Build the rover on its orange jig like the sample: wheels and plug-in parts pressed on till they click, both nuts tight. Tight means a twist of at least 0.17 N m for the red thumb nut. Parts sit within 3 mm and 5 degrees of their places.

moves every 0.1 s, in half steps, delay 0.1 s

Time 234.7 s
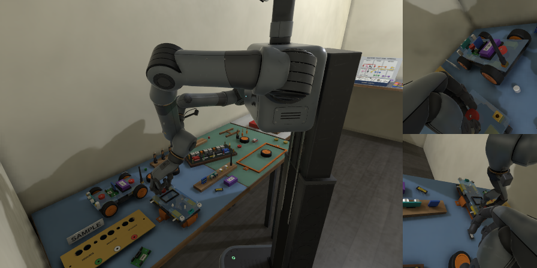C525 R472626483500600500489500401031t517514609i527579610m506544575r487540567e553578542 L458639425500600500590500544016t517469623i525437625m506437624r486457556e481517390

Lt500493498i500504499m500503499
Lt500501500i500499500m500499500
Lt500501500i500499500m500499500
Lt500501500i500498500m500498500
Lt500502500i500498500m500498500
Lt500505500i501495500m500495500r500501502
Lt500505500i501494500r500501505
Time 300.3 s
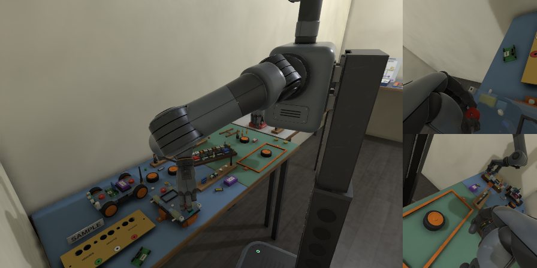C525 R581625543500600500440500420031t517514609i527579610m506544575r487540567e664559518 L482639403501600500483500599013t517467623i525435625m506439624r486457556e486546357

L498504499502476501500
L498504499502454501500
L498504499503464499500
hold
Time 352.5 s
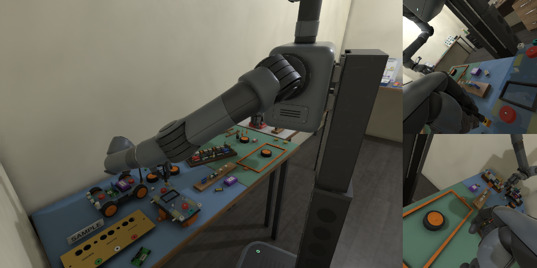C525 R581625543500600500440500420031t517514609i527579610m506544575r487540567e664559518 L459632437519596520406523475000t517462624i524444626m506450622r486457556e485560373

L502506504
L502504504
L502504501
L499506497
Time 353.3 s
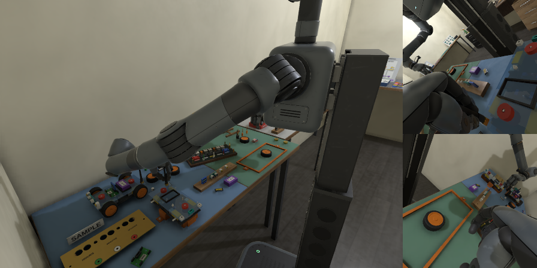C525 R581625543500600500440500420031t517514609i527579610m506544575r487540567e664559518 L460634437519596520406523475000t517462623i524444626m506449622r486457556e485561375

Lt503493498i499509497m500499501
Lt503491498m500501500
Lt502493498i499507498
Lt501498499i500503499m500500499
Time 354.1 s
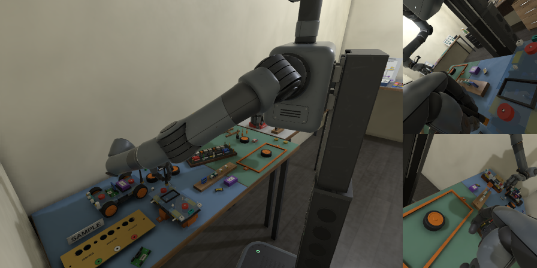C525 R581625543500600500440500420031t517514609i527579610m506544575r487540567e664559518 L460634437519596520406523475004t517464623i524442625m506446623r486457557e485561375

Lt501506500i501494500m500494501r500501501
Lt500510500i501489499m500490501r500501504
Lt500506500i501492499m500491501r500501505
Li500497500r500501505
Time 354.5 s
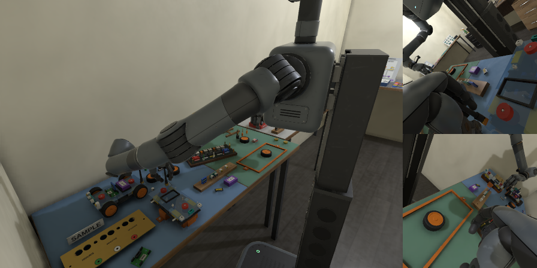C525 R581625543500600500440500420031t517514609i527579610m506544575r487540567e664559518 L460635437519596519406523475020t517472623i525434625m506438624r487458560e485561375

Lr500501505
Li500501500r500501504
L501500498499502502500
L504500498489502507500
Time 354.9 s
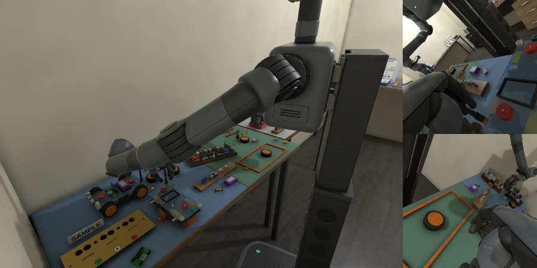C525 R581625543500600500440500420031t517514609i527579610m506544575r487540567e664559518 L460635437519596519406523475023t517473623i525433625m506434624r487460566e485561375

L506502499481502512500
L507502500477502514500
L507502500480504513500
L504506500489502507500
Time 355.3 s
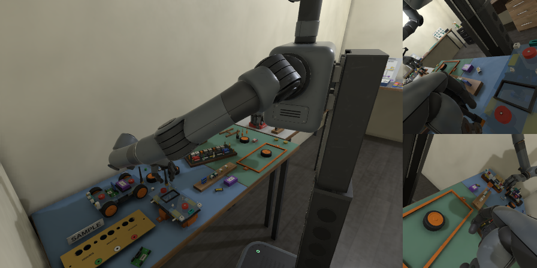C525 R581625543500600500440500420031t517514609i527579610m506544575r487540567e664559518 L460635437510599506404511475023t517473623i525433625m506434624r487460566e484558374

L503508499
L500506500
L498502499500500500500
L500500500
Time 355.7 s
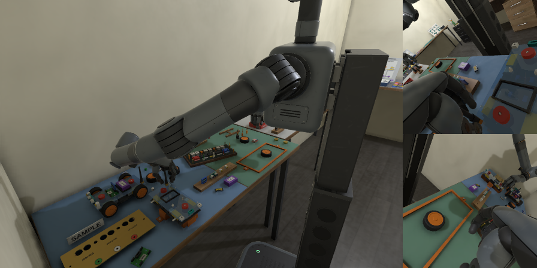C525 R581625543500600500440500420031t517514609i527579610m506544575r487540567e664559518 L461637436509600502404509475023t517473623i525433625m506434624r487460566e484558375

hold
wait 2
Lt500495500i500505500m500504500
hold
Li500505500m500504500
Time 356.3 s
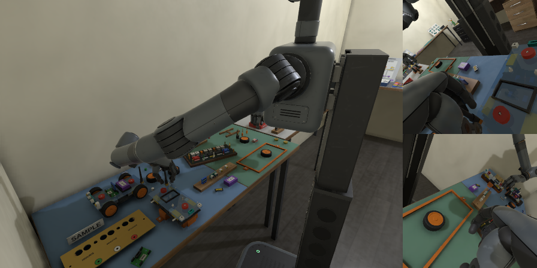C525 R581625543500600500440500420031t517514609i527579610m506544575r487540567e664559518 L461637436508600502404509475021t517472623i525434625m506435624r487460566e484558375

Lt499496500i499505500m500504500
Lt499499500i500505500m500504500
Lt500501500i500504500m500504500
Lt501495499i500503499m500501500
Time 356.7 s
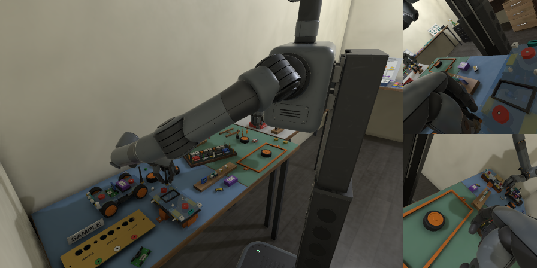C525 R581625543500600500440500420031t517514609i527579610m506544575r487540567e664559518 L461637436508600502404509475011t517468624i525441625m506440624r487460566e484558375

Lt503477492i499511496m500509496r500500498
Lt505461481i499518491m500516491r500500497
Lt507457474i498523488m500519488r500500497
L502502501t506463479i498522489m500514492r500500497
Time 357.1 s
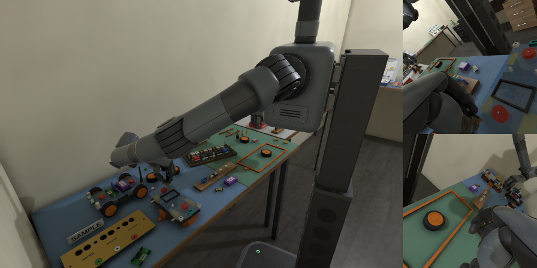C525 R581625543500600500440500420031t517514609i527579610m506544575r487540567e664559518 L461637436508600502404509475001t517462622i524444624m506446622r487460565e484558375

L502504501t506469484i498520491m500512494r500500497
L502508501t505476489i499517493m500509496r500500497
L500514500t504481492i499512495m500507497r500500497
L500518500m500506497
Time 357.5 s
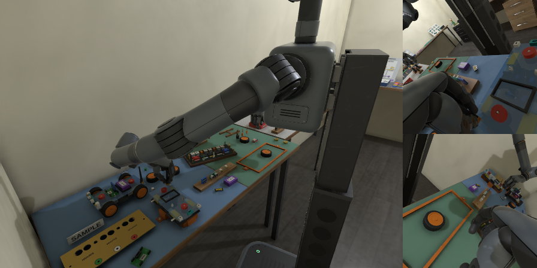C525 R581625543500600500440500420031t517514609i527579610m506544575r487540567e664559518 L461637436509600503404509475000t516461622i524444624m506446622r487460561e484558375

L503524499t503482493r500499497
L501526498t503483494i499514495m500505498
L499526497t503480492i499512496m500506497
Lt503477490i499513495m500507496r500499499
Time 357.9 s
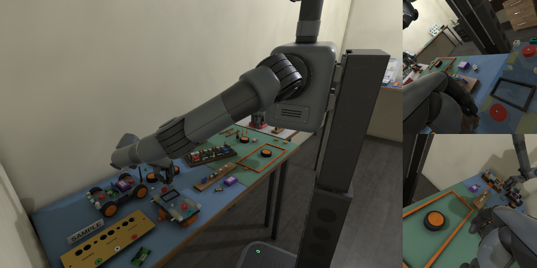C525 R581625543500600500440500420031t517514609i527579610m506544575r487540567e664559518 L461638436509600503404509475000t517462622i524443624m506447622r487459557e484559376

L501524498i499514494
Lt504475489i499515494m500508496
Lt504474488i499516494m500509496r500499500
Lt505472486i499517493m500510495
hold
Lt504473487
L503526499t504474488i499517493m500509496
L503532499t504475488i499516493
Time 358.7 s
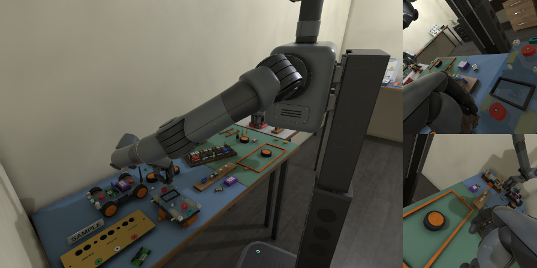C525 R581625543500600500440500420031t517514609i527579610m506544575r487540567e664559518 L460638436509600503404509475000t516460622i524443625m506447622r486457556e484559376

L503534499t504476489i499516494m500508496
Lt504477490i499515494m500507497
Lt504478490m500505498
hold
Lt504479491
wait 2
L503518499
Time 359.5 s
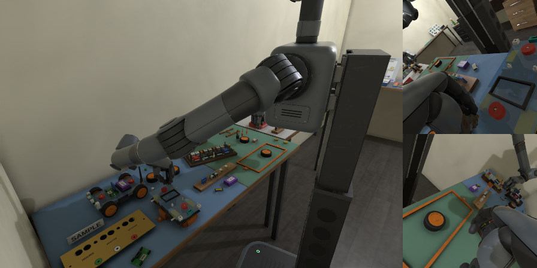C525 R581625542500600500440500420031t517514609i527579610m506544575r487540567e664559518 L460639437508600503404509475000t517460621i524442625m506449621r486457556e484559377

L503510499
L503506499
L503502499
Li499514494
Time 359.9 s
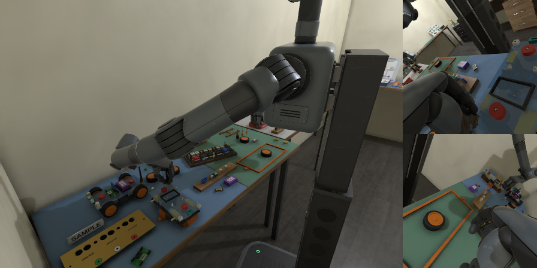C525 R581625543500600500440500420031t517514609i527579610m506544575r487540567e664559518 L460638436509600502404509475000t517460622i524442625m506449621r486457556e484559376

R500500500 L503504499t503480492i499514495
Lm500504498
Lt503481492
L504504498t502486494i499510496m500503498
Lt501495499i500504499m500501500
Lt500501500i500499500m500499500
Lt500501500i500499500
Lt500501500i500498500m500498500
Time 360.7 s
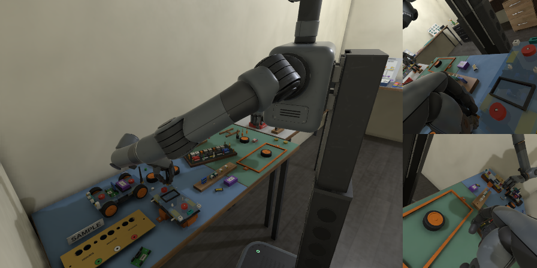C525 R581625543500600500440500420031t517514609i527579610m506544575r487540567e664559518 L461638436508600503404509475001t517463622i525441625m506448622r486457556e484558375

L501504498t500501500i500498500m500496501
Lt500505500i501494500m500491501r500501502
Lt500509500i501493499m500486502r500501505
Lt500508501m500485504r500501505
Lt500504501i500498500m500488504r500501505
